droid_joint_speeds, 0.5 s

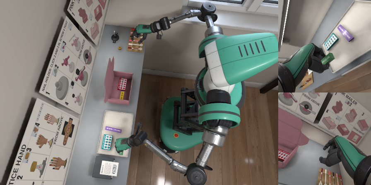R joints 32 84 -17 128 53 -53 56, 523 -288 269, 35 15 -92, 94 -7 35, 17, tips 15 24 124, 15 69 126, 6 43 75, -10 40 66, -22 39 60. L joints 33 66 -35 109 34 -67 30, 525 378 73, 0 31 -95, -100 3 1, 11, tips 15 -29 124, 15 -66 125, 7 -44 67, -10 -41 60, -21 -40 54. Torso joints 242. Base. Camera 439 517 1324, 2 -38 -92, -99 -12 3

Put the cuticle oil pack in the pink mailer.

[0.00, -0.01, 0.00, 0.00, -0.01, 0.00, 0.00, 0.83, 0.000, 0.000, 0.000, 0.000, 0.000, 0.000, 0.000, 0.000, 0.000, 0.000, 0.000, 0.000, 0.000, 0.000, 0.000, 0.38, -0.56, -0.24, -0.02, -0.29, -0.51, 0.08, 1.00, 0.000, 0.000, 0.000, 0.000, 0.000, 0.000, 0.000, 0.000, 0.000, 0.000, 0.000, 0.000, 0.000, 0.000, 0.000, 0.002, 0.000, 0.000, 0.000]
